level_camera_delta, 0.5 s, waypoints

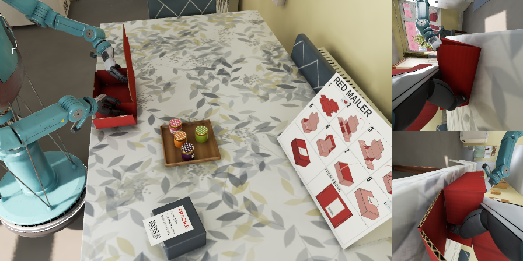R -292 806 896, 76 63 16, -20 -1 98, 0, tips 15 41 124, 20 53 126, 5 53 125. L -309 804 1114, 68 74 -3, -8 11 99, 6, tips 20 -37 124, 21 -58 124, 4 -58 124. Base. Camera 831, -1 71 70, 100 1 0

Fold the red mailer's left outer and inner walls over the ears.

R500509499500500498500t503521491i499484493m500494497 L497514499503501491494t498482493i500509496m500504498 B500500500
